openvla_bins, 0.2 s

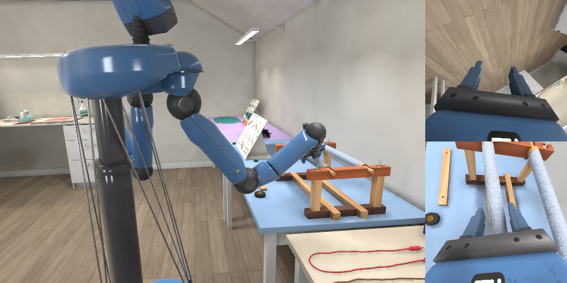R 432 70 1211, 20 47 86, 92 -38 -1, 52. L -597 63 1569, -36 76 55, -84 -51 17, 60. Base. Camera 1371, -3 -97 -23

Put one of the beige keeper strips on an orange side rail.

127 119 126 128 128 128 141 128 128 128 128 128 128 162 128 128 128
